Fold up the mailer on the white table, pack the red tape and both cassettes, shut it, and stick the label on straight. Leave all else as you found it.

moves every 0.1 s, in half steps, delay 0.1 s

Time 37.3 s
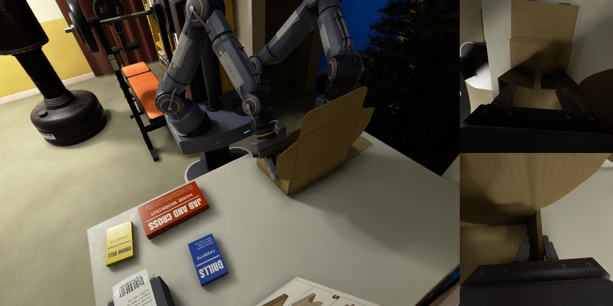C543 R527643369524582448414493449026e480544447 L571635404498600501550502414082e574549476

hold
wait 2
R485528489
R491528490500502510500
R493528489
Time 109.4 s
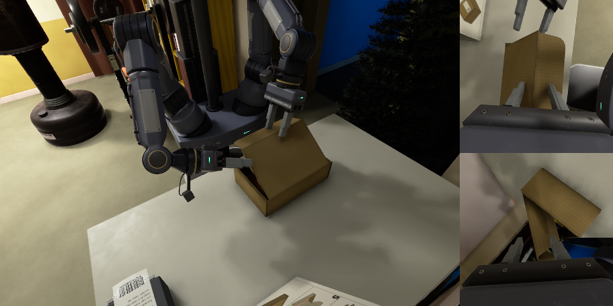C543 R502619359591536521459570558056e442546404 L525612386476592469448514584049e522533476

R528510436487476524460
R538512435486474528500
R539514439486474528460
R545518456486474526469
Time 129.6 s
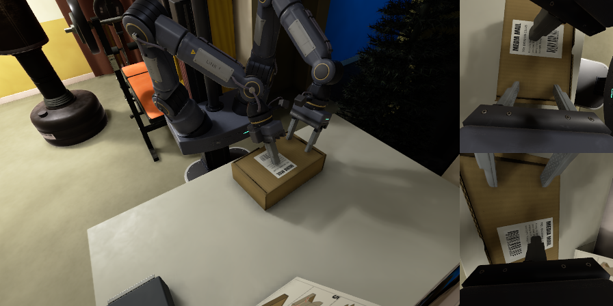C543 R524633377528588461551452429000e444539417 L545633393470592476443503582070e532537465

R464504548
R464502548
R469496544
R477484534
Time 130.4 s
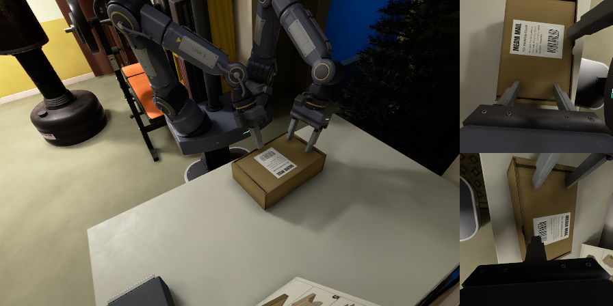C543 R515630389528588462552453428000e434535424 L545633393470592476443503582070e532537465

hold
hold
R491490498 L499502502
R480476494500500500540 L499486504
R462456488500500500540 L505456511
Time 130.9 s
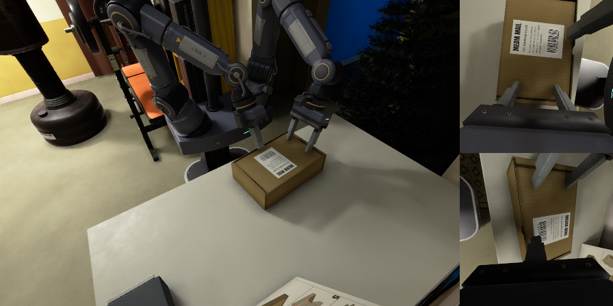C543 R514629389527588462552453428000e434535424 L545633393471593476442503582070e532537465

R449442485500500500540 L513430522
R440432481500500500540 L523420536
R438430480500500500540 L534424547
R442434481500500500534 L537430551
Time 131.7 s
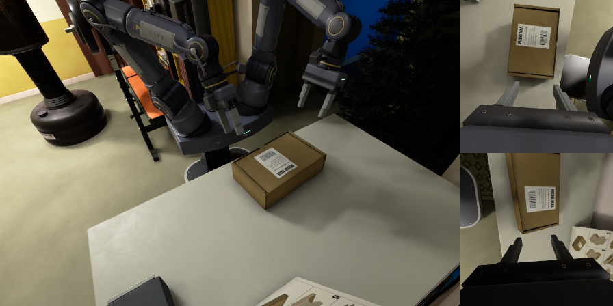C543 R495607382528588462552453428060e411535437 L555609406471593476442502581070e538532486

R496498501
hold
R499498502
hold
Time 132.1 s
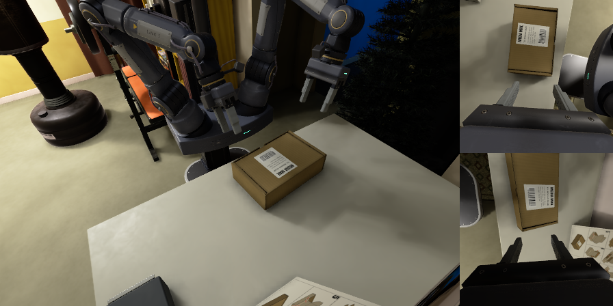C543 R494606381527589462552453428060e410535438 L556607408471593477442502581070e538532488

hold
hold
hold
hold
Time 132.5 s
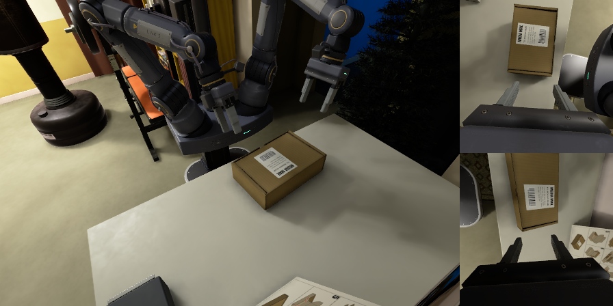C543 R494606382527589462552453428060e410535438 L556607408471593477442502581070e538532488

hold
hold
hold
hold
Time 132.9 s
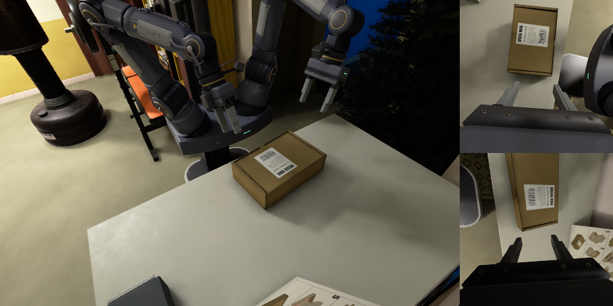C543 R494606382527589462552453428060e410535438 L556607408471593477442502581070e538532488

done
